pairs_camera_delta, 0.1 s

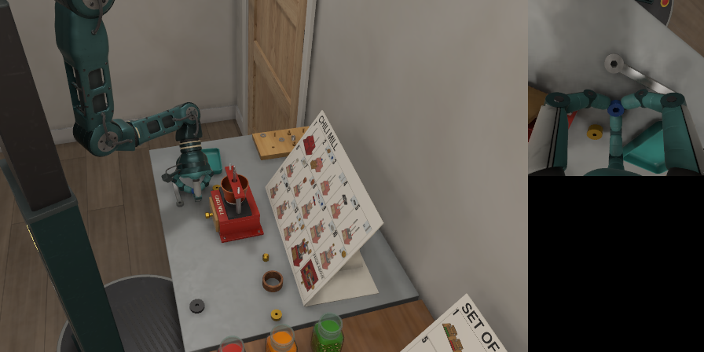R -202 52 1461, -3 74 67, -28 -65 71, 18, tips 0 -18 136, 15 9 137, -15 9 136. Base. Camera 1025, 3 -74 -67

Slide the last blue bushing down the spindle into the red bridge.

position x=+0 y=+0 z=+0 grip=-16 thumb thumb_x=+0 thumb_y=+5 thumb_z=-4 index index_x=-8 index_y=-5 index_z=-7 middle middle_x=+9 middle_y=-5 middle_z=-7 | base forward=+0 left=+0 turn_left=+0.0
